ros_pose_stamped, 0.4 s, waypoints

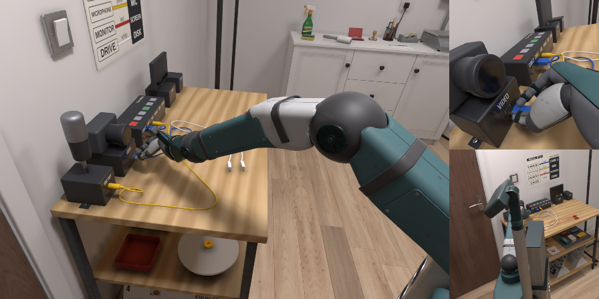R 114 -817 50, 57 -59 -58, -72 -69 -1, 2, tips 13 35 123, 17 59 126, 7 45 62. Base. Camera 438 -185 525, -61 -57 -55, -70 71 5
pose: {position: {x: 0.1137, y: -0.8167, z: 0.0502}, orientation: {x: 0.815, y: -0.353, z: 0.424, w: 0.176}}
gripper: {position: 0.0016}
thumb: {thumb_x: 0.0129, thumb_y: 0.0353, thumb_z: 0.1232}
index: {index_x: 0.0168, index_y: 0.0589, index_z: 0.1256}
middle: {middle_x: 0.0067, middle_y: 0.0450, middle_z: 0.0621}
base: {forward: 0.0000, left: 0.0000, turn_left: 0.000}

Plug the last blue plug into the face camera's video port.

pose: {position: {x: 0.0924, y: -0.7873, z: 0.0649}, orientation: {x: 0.811, y: -0.362, z: 0.422, w: 0.182}}
gripper: {position: 0.0002}
thumb: {thumb_x: 0.0140, thumb_y: 0.0422, thumb_z: 0.1210}
index: {index_x: 0.0180, index_y: 0.0484, index_z: 0.1219}
middle: {middle_x: 0.0067, middle_y: 0.0450, middle_z: 0.0619}
